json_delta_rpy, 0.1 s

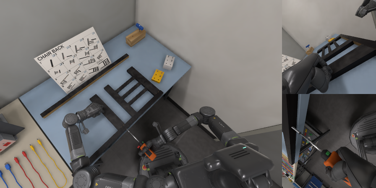R 208 233 10, -41 91 1, 15 8 -99, 0, tips 14 37 121, 17 57 122, 5 44 120, -12 53 121, -30 55 108. L 528 415 34, 12 -35 -93, -48 80 -37, 0, tips 21 -44 80, 17 -49 125, 6 -43 75, -10 -40 66, -22 -39 60. Base. Camera 203 295 930, 39 -17 -90, -27 -96 7

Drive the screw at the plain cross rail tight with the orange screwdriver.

{"right": {"position": {"x": 2.1, "y": 1.4, "z": -0.3}}}
